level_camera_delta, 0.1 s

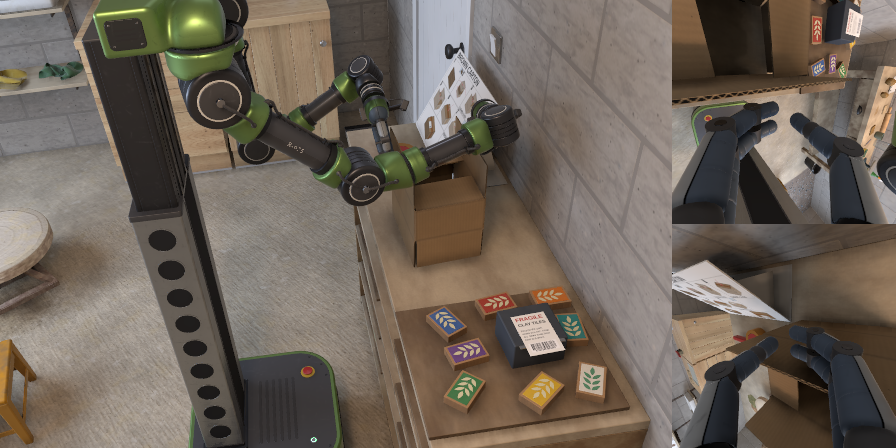R 304 914 1499, 4 81 58, 18 57 -80, 12, tips 0 -15 146, 12 14 147, -12 14 146. L 60 913 1441, 19 81 -55, 3 -57 -82, 13, tips 0 15 146, 12 -14 147, -12 -14 147. Base. Camera 1193, -5 61 79, 100 8 0

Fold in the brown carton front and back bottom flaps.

R474504499500495500501t500500501i500500499m500500500 L526503498500496500500t500500500i500500500m500500500 B500500500
